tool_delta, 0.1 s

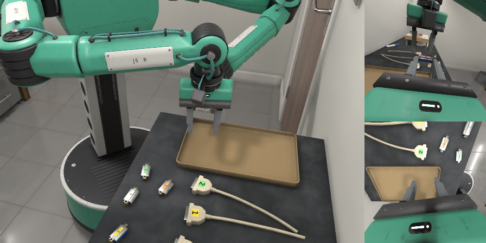R 56 477 609, 0 100 0, -100 0 5, 48. L 66 477 699, -26 0 -97, -97 0 26, 37. Camera 609, 1 60 80, 100 -2 0

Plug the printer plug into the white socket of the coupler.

R528494515501500464500 L500500499500500500463
